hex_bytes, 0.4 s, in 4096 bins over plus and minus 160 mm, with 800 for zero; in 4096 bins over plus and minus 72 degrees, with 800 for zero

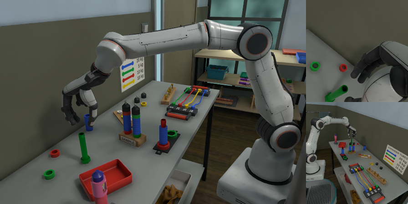R -256 387 714, -2 100 1, -94 -2 35, 45, tips 22 33 176, 33 100 178, 9 100 178, -14 57 94, -30 55 84. Base. Camera 567, 0 41 91, 100 1 0

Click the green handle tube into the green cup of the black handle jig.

8428498CD8197F47F5AB3800800800800800800800800800800800800800800800800800800
